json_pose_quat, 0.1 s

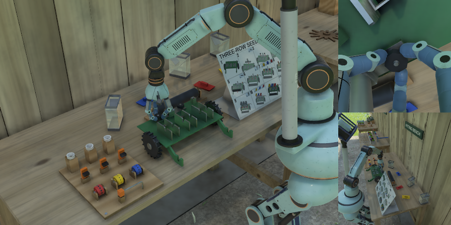R 372 431 91, -1 0 -100, 89 46 -1, 25, tips 0 -19 145, 23 3 145, -10 17 144. Base. Camera -803 1301 1054, 66 -52 -55, -64 -77 -4
{"arm": {"position": [0.372, 0.431, 0.091], "rotation": [0.002, -0.518, -0.856, 0.003], "gripper": 0.025, "thumb": [0.000, -0.019, 0.145], "index": [0.023, 0.003, 0.145], "middle": [-0.010, 0.017, 0.144]}, "base": [0.000, 0.000, 0.000]}

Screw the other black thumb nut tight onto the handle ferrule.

{"arm": {"position": [0.371, 0.432, 0.093], "rotation": [0.003, -0.612, -0.791, 0.003], "gripper": 0.010, "thumb": [0.000, 0.000, 0.135], "index": [-0.012, 0.001, 0.127], "middle": [0.003, -0.010, 0.129]}}
